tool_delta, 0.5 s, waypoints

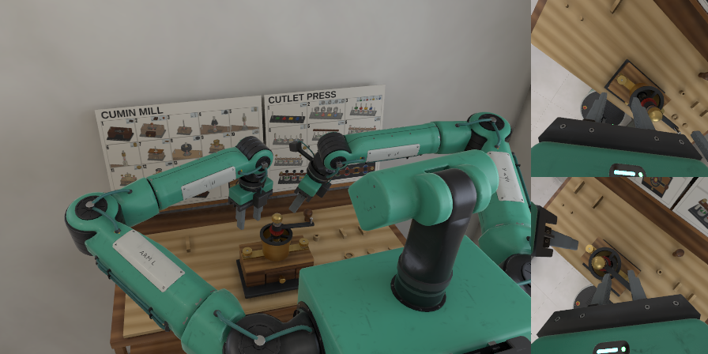R 89 675 898, -38 91 19, 45 0 89, 32. L -42 687 842, -8 99 7, 74 1 68, 46. Camera 932, 0 55 84, 100 0 0

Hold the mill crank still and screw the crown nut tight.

R451534505541548446500 L477579477502488465500
